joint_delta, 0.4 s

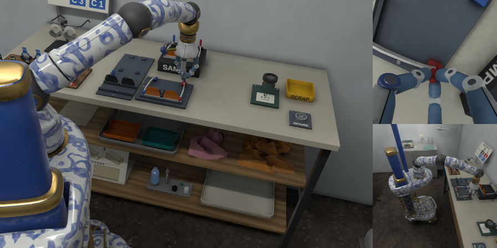R joints 68 62 36 55 -34 72 -14, 430 -490 59, -1 0 -100, 92 -39 -1, 8, tips 0 -15 146, 8 5 146, -10 6 146. Torso joints 519. Base. Camera -744 -221 798, 75 -19 -63, -18 -98 7

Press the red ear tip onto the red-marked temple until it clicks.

R499480502511507509506517t500493500i509505500m493504500 B500500500
